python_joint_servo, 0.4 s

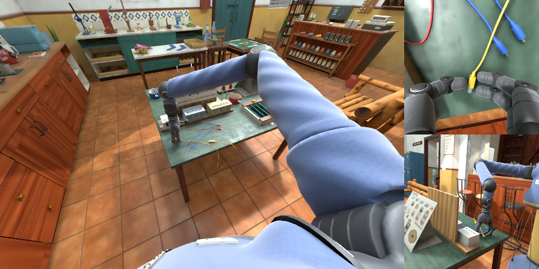R joints 95 18 -112 91 -69 4 -10, 787 -7 13, 0 0 -100, -99 11 0, 18, tips 0 -21 159, 15 19 160, -15 20 160. Torso joints 644. Base. Camera 136 -23 701, 67 -17 -72, -24 -97 0
arm.servo_j([1.657, 0.306, -1.958, 1.590, -1.207, 0.074, -0.174])
arm.gripper.move(0.018)
arm.move_thumb(0.000, -0.021, 0.159)
arm.move_index(0.015, 0.019, 0.160)
arm.move_middle(-0.015, 0.020, 0.160)
torso.move(0.644)
base.move(0.000, 0.000, 0.000)

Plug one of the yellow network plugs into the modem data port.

arm.servo_j([1.668, 0.309, -1.950, 1.596, -1.219, 0.083, -0.171])
arm.move_index(0.015, 0.020, 0.160)
